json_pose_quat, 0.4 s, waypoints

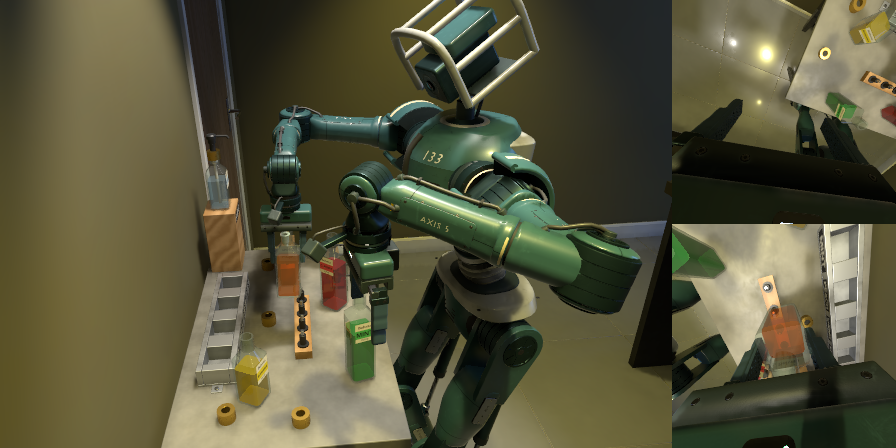R 413 -58 221, 4 4 -100, 99 -16 4, 56. L 339 343 333, 0 -1 -100, 0 -100 1, 110. Base. Camera 520 992 821, -19 -88 -45, -97 22 -3
{"right": {"position": [0.413, -0.058, 0.221], "rotation": [0.000, -0.762, -0.646, -0.028], "gripper": 0.056}, "left": {"position": [0.339, 0.343, 0.333], "rotation": [0.003, 1.000, -0.002, 0.001], "gripper": 0.110}, "base": [0.000, 0.000, 0.000]}

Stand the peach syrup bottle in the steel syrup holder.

{"right": {"position": [0.474, -0.066, 0.219], "rotation": [0.013, -0.935, -0.353, -0.040], "gripper": 0.045}, "left": {"position": [0.338, 0.343, 0.333]}}
